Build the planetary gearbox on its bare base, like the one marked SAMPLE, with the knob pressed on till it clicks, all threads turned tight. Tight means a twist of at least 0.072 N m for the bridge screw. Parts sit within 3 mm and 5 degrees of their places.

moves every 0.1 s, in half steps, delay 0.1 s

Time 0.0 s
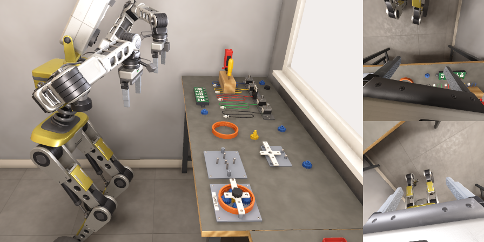C531 R458634508500600500478500402110e426593444 L478634591499600500522500598110e440581652

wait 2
L501498504500498500500
L505496509498496499500
L506494515495492497500
L508490521495488497500e484506515
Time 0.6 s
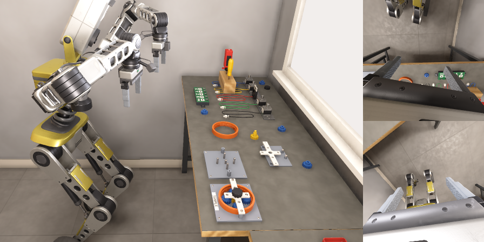C531 R458634508500600500478500402110e426593444 L479633592500600498518502598110e439582654

L510488526495486495500e478508519
L511488530492484494500e477514523
L512486536490482495500e475520528
L513486540488480495500e473524531
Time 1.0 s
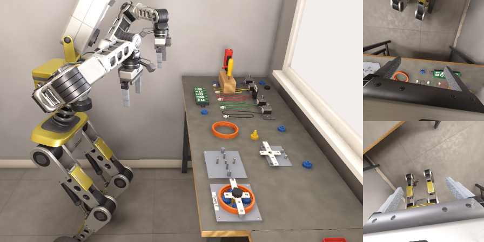C531 R458634508500600500478500402110e426592444 L482630599505600492506508600110e433585659

L512488542486480496500e474532532
L511490545484478496500e472536533
L511492547482478497500e474542532
L511494547480478497500e476550534
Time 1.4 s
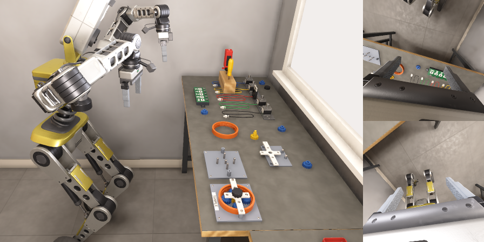C531 R458634508500600500478500402110e426593444 L484628609510598481490520597110e427594667

L511500545479478500500e480552531
L512506540479478500500e485560529
L512510534477480500500e493566525
L513514525476484503500e500568521
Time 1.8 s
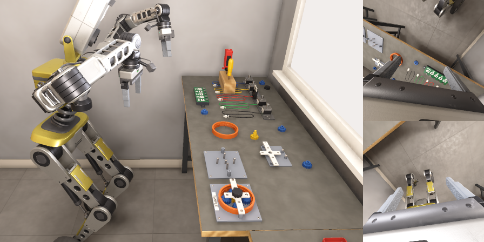C531 R458634508500600500478500402110e426593444 L487629618515593466474537590110e424608673

L515518516474488505500e510568514
L518520505474490505500e515572510
L521522494476494505500e528568504
L522520481479498506500e540566495
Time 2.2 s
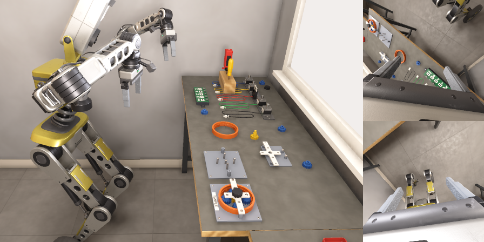C531 R458634508500600500478500402110e426593444 L491633620514585450466552578110e428623675

L524520468481502507500e551562488
L525516455483506507500e559554479
L526508445485510506500e565542471
L525502435489512505500e573532463
